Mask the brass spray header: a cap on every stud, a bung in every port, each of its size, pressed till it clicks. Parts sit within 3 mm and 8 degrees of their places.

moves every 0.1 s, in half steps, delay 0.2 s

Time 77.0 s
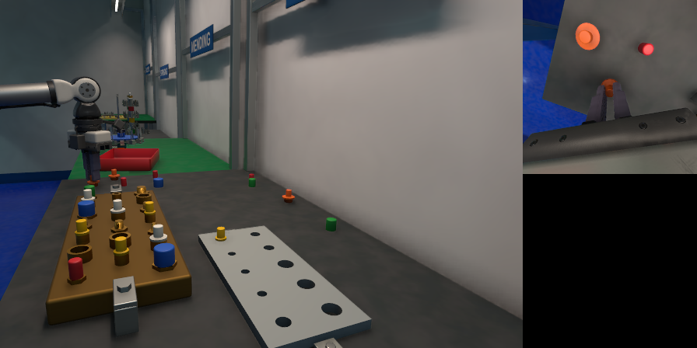C514 R387560473500600500589500455012e319510413

R519452479500512500500
R537452461500522500500
R553458444500526500500
R564466432500526500500
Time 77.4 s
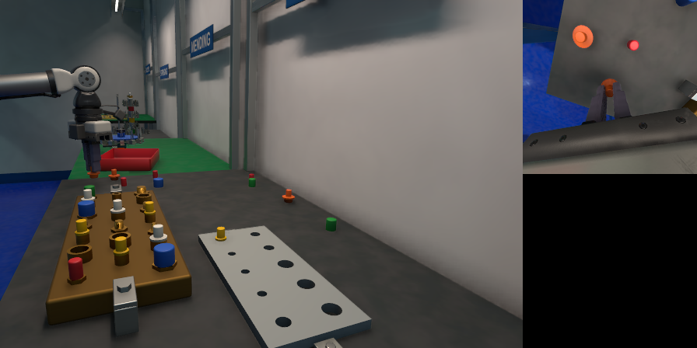C514 R389553471500600500588500452012e319507413

R569472427500526500500
R571478425498526500500
R571484425498526500500
R573488425500526500500
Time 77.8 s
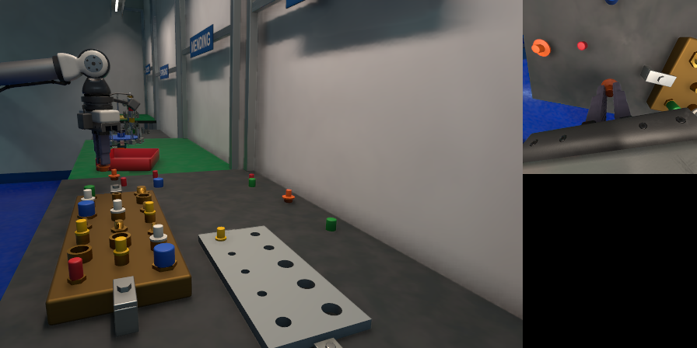C514 R404545455500600501575500433012e322502416

R573492424500526500500
R571496423498526500500
R571498423498526500500
R571500427500526500500
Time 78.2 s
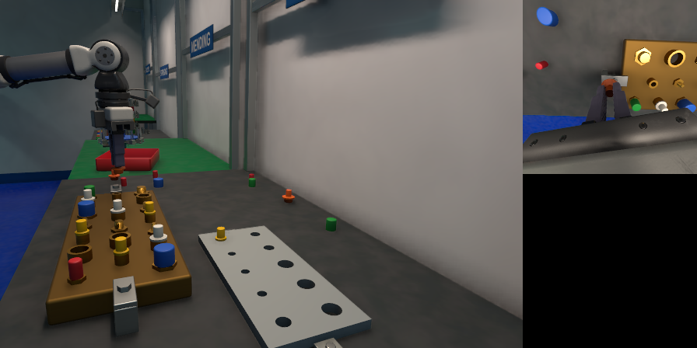C514 R420542438500600501560501420012e331500421

R563506434500526500500
R553508442498524500500
R540510457498514498500
R526510473
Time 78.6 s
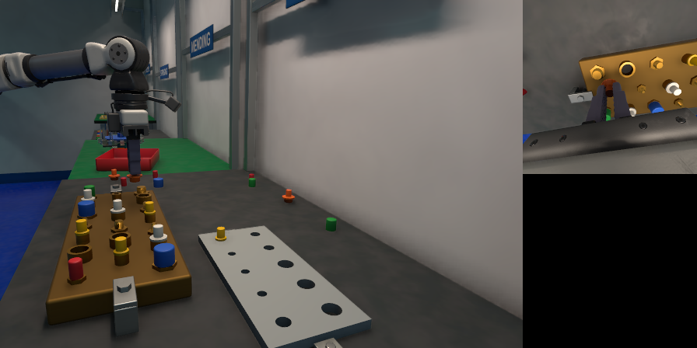C514 R433543424499600501545501411012e344498428

R513506486500500500500
hold
hold
hold
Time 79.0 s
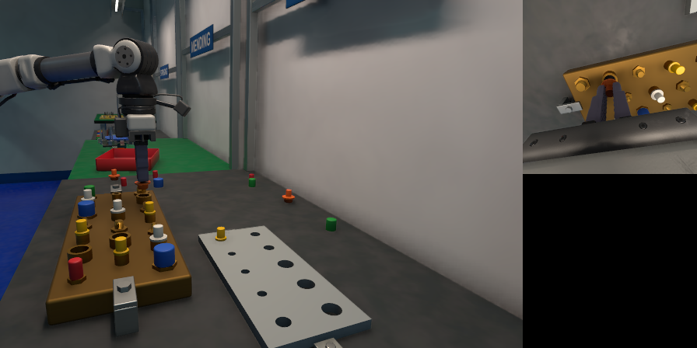C514 R439545418500600500539500408012e350498431

R502510500
R502518500
R502522500
R500524500
R500524500
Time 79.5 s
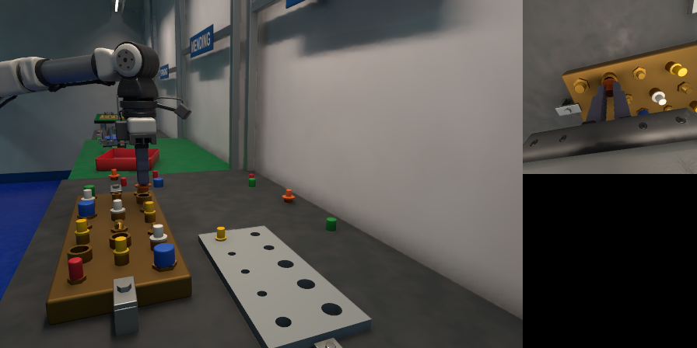C514 R439547418500600500539500408012e350499431

R500524500
R500528500
R500532500
hold
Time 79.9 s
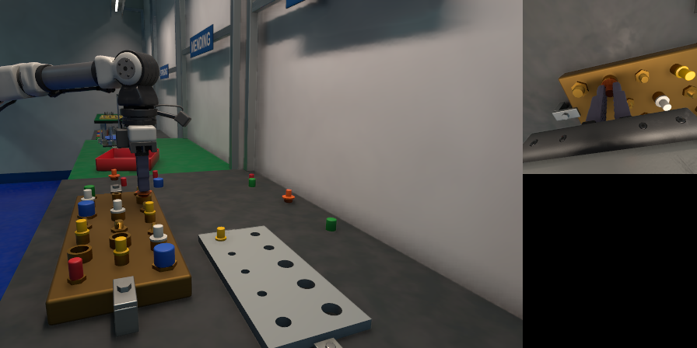C514 R439550418500600500540500408012e350501431

R500524500
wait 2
R500512500498500502514
R500502500
R500500500500500500500
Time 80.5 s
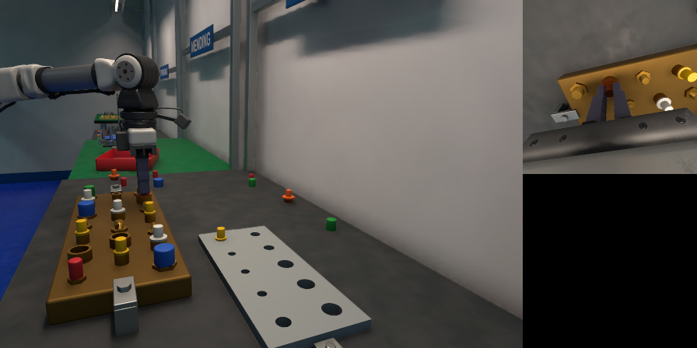C514 R439551418500600501539500408012e350502431

hold
hold
hold
hold
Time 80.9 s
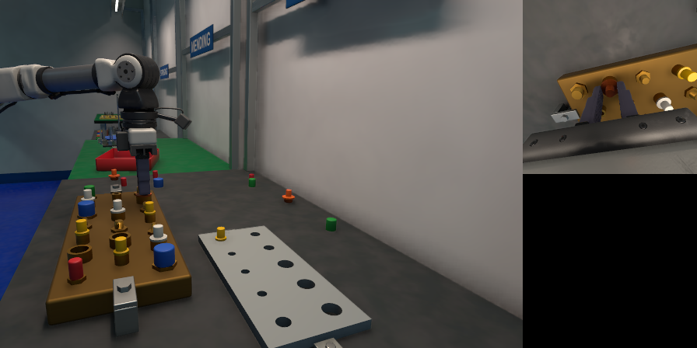C514 R439551418500600500539500408026e350502431

hold
R500480500
R506462499500500500506
R531462496
R561474492
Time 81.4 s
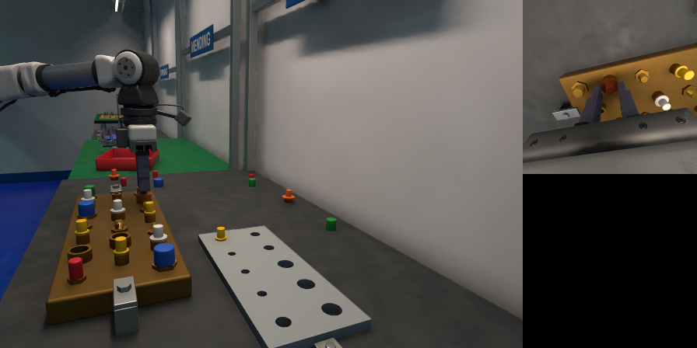C514 R439548418500600500539500408026e350501431

R584482489
R597488488
R601492489
R601498489
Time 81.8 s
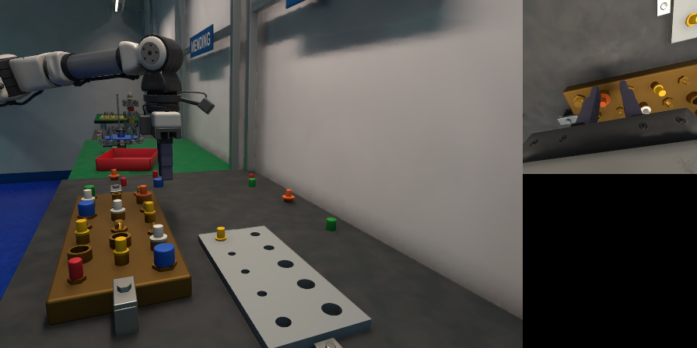C514 R451543416500600500539500408032e363496434

R599500488
R601502489
R601506489
R601508489
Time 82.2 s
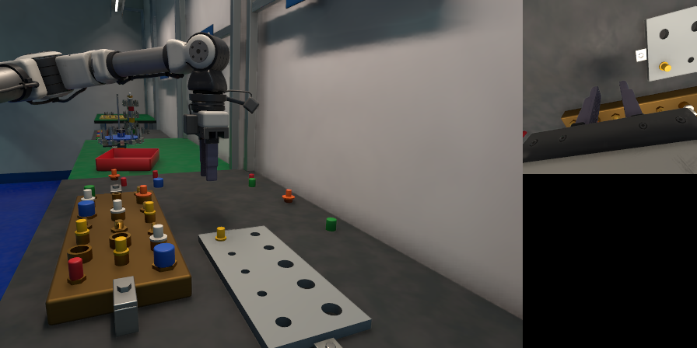C514 R476542413500600500539500408032e386494435

R599508488
R598510490
R598514490
R600518491
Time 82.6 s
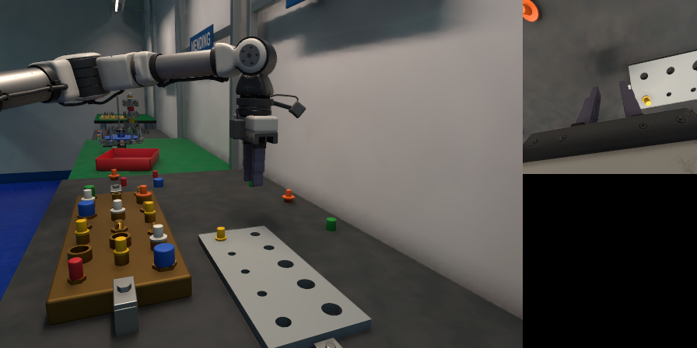C514 R498543411500600500539500408032e407494431

R598522490500500500500
R596526490
R584528491
R571530493500500498500
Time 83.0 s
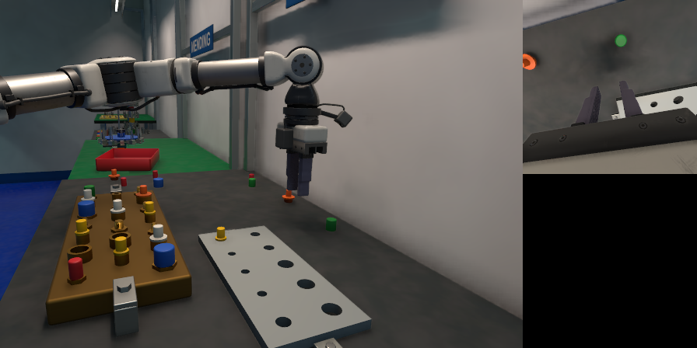C514 R519547408499600500539500408032e428496422

R552526497
R531522498
R514514501
hold
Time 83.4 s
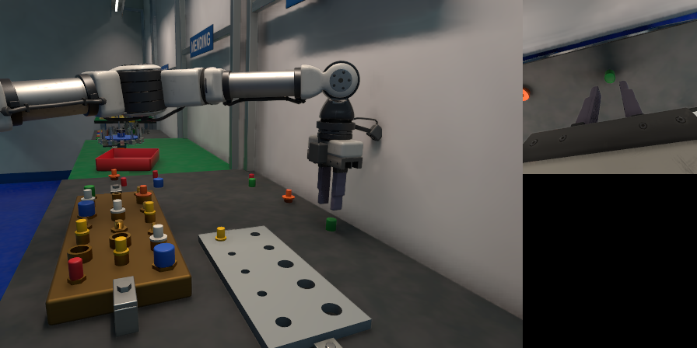C514 R533553407499600500539500408032e442500411

hold
hold
R500524502
R500544502
R500540502
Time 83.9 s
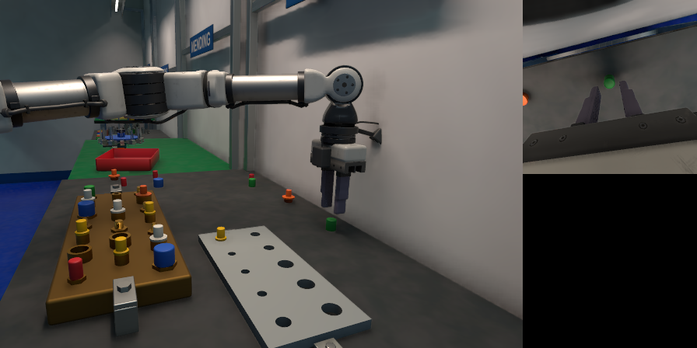C514 R534554407500600500539500408032e444501410

R500522500500500500468
R500508500
hold
R500502500
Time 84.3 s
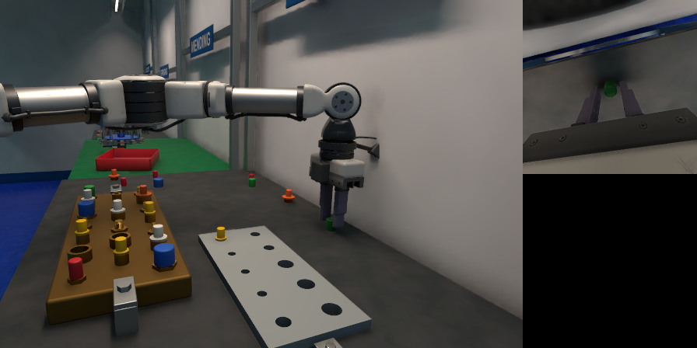C514 R534561407500600500539500408032e444504410

hold
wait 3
R500482500
R496462499
R472452498
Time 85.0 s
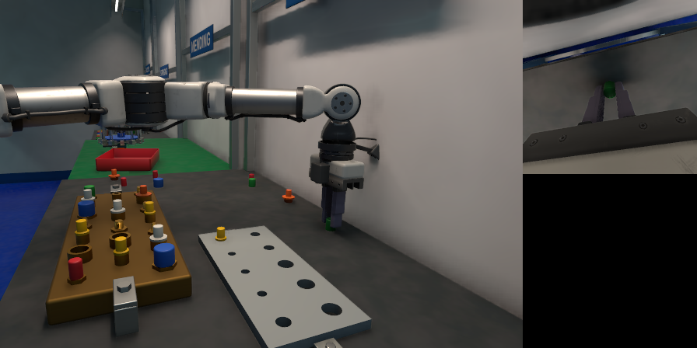C514 R534562407500600500539500408019e444505410

R441454500
R418460501
R404464498
R396472496
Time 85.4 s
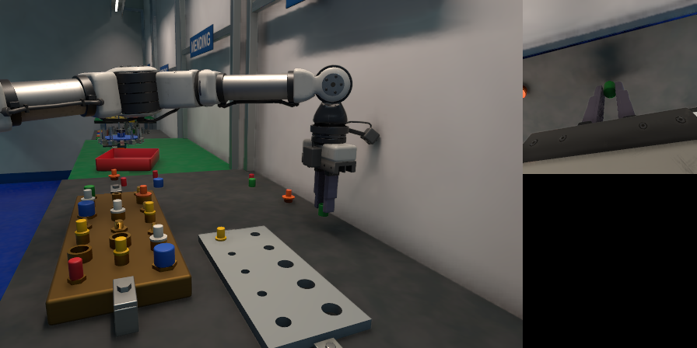C514 R528553407500600501539500408019e438500415

R393478496
R392484498
R392486498
R390490497
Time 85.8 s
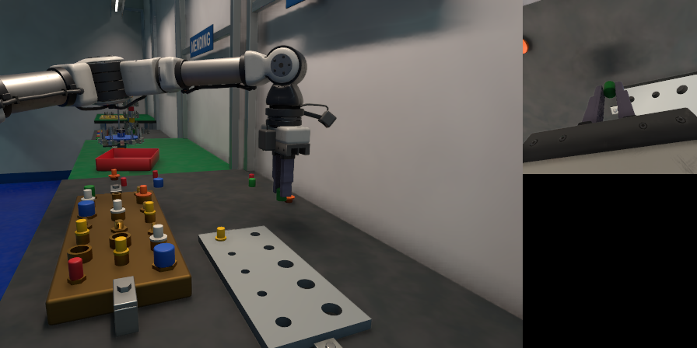C514 R506547406501600501539500408019e418495427

R390492497
R392494498
R393496496
R393500496
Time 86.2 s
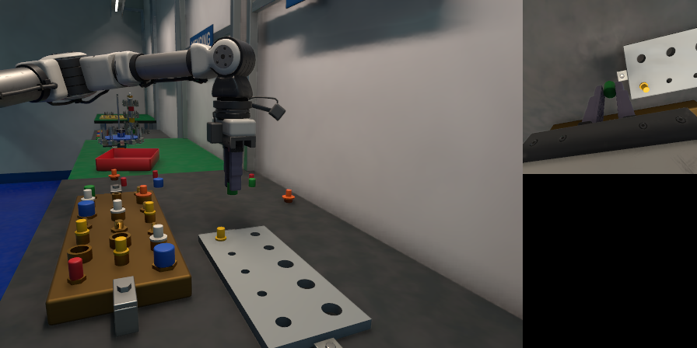C514 R486544406501600500539500408019e396494434

R394504498
R404508498
R419508497
R439510497
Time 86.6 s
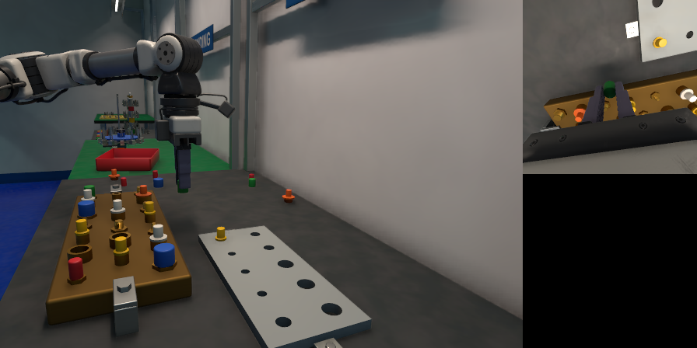C514 R459544405500600500539500408019e374494435

R459510500500500500500
R480506500
hold
hold
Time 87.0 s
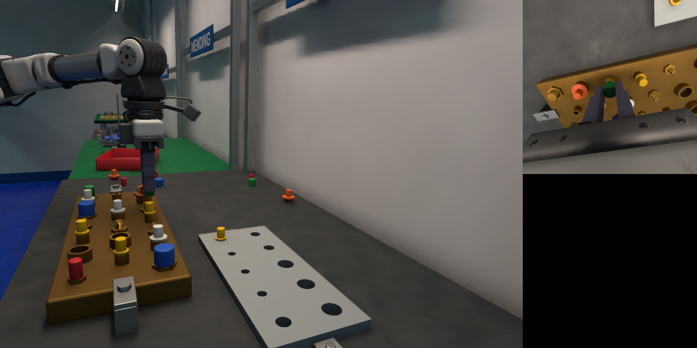C514 R445546404500600500539500408019e360497433

hold
R502508500
R502518500
R500522500
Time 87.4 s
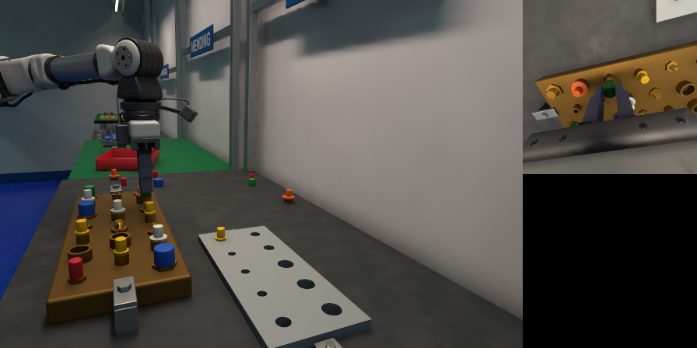C514 R445546404500600500539500408019e359497433

R500524500
R500524500
R500524500
R500522500
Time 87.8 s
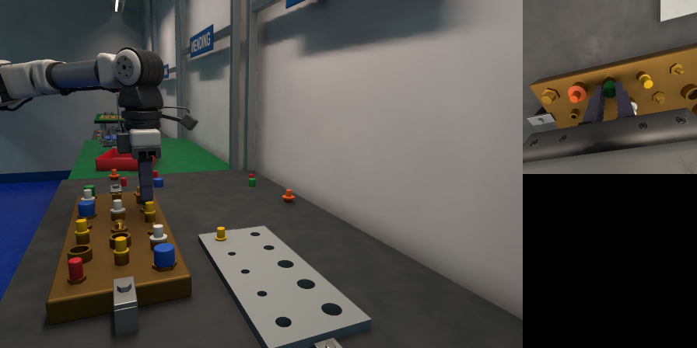C514 R445551405500600500539500408019e359499434

R500526500
R500526500
R500526500
hold
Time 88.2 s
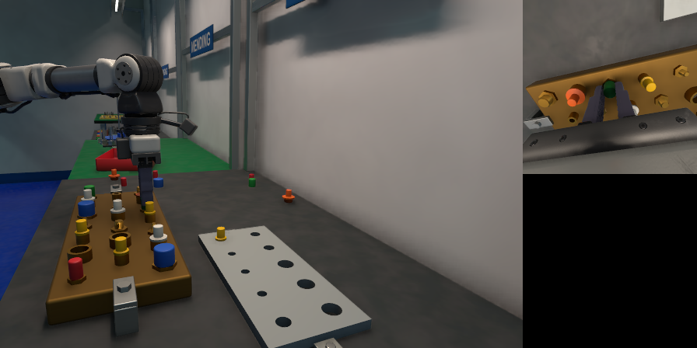C514 R445552405501600500539500408019e359500434

hold
R500514500500500502513
R500502500
R500500500
hold
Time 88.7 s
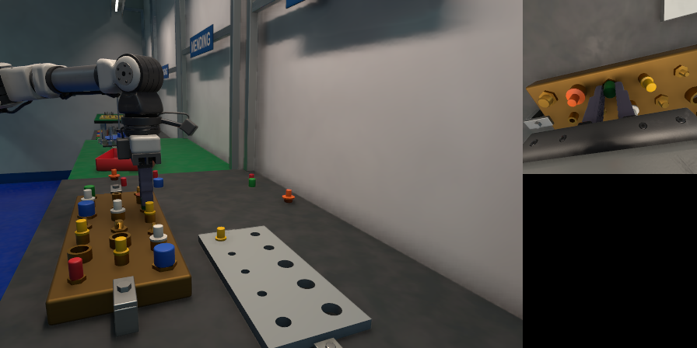C514 R445553405500600500539500408019e359500434

hold
hold
hold
hold
R500480500
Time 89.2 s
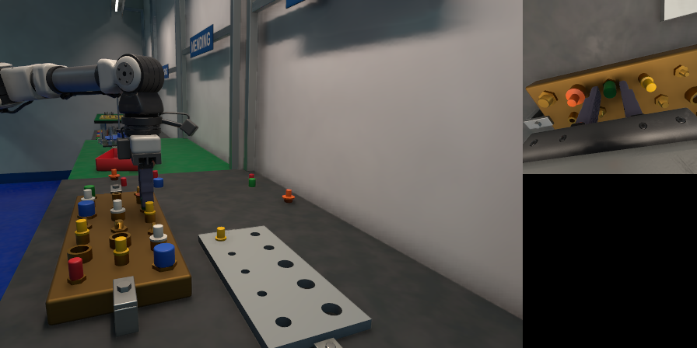C514 R445553405500600500539500408032e359500434

R505462497500500500494
R525454487
R550458474
R576476461
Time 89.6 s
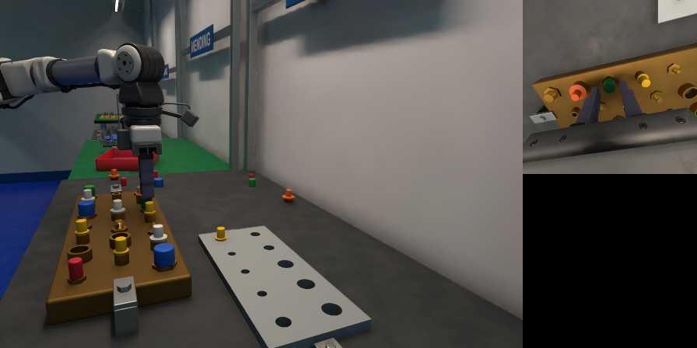C514 R446547404500600500539500408032e360498434

R590494452
R597510449
R594520452
R580530458
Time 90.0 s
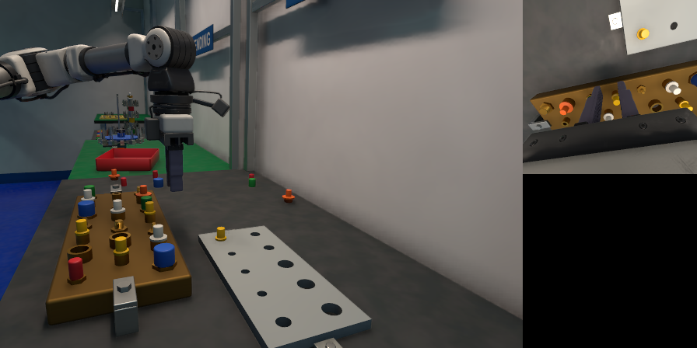C514 R460543397500600500539500408026e379492435

R567534465
R548530475
R530524486
R514514493498500500500
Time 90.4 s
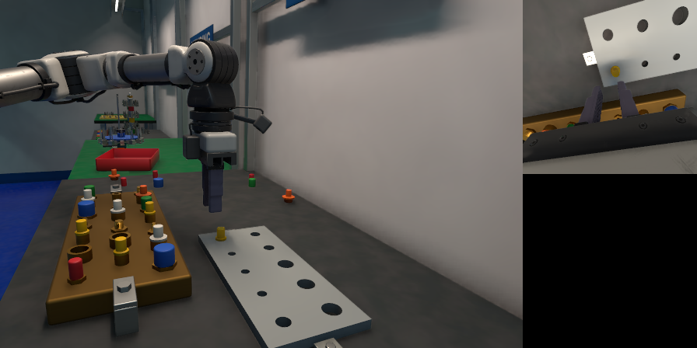C514 R478548387500600501539501408026e400493433

hold
hold
hold
hold
R500524500
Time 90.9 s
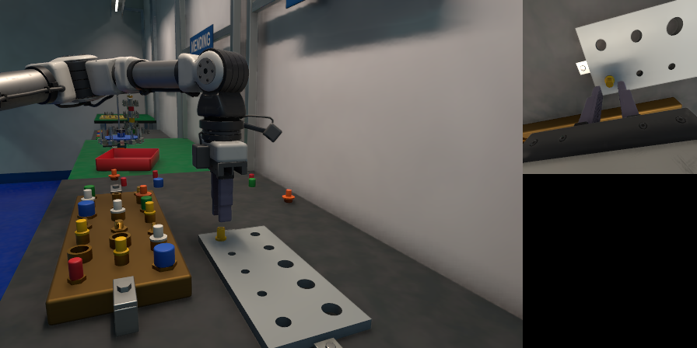C514 R482552385500600500539500408026e405495432

R498544500
R498540500
R500520500500500498474
R500508500
